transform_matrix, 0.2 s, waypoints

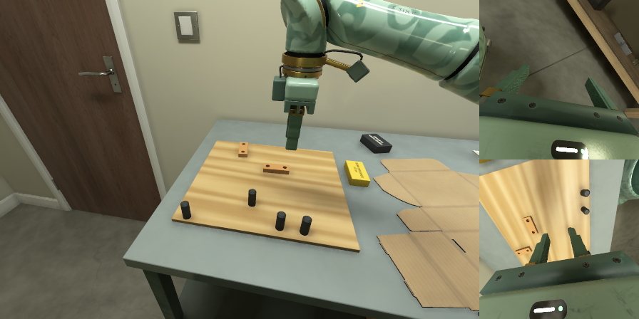R 566 -214 1030, 0 0 -100, -91 41 0, 38. L -113 358 383, -86 -8 -51, -27 91 31, 110. Base. Head -14 34. Camera 222 -20 1237, 80 -20 -56, -25 -97 0
right matrix: -0.413 -0.911 0.004 0.566 -0.911 0.413 -0.002 -0.214 0.000 -0.004 -1.000 1.030; gripper: 0.038
left matrix: -0.440 -0.269 -0.857 -0.113 -0.400 0.913 -0.081 0.358 0.804 0.307 -0.509 0.383; gripper: 0.110
base: 0.000 0.000 0.000
head: -0.248 0.599

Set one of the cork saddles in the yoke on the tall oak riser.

right matrix: -0.413 -0.911 0.003 0.566 -0.911 0.413 0.001 -0.215 -0.002 -0.003 -1.000 1.029
left matrix: -0.443 -0.269 -0.856 -0.113 -0.402 0.912 -0.079 0.357 0.801 0.309 -0.512 0.384
base: 0.000 0.009 0.007
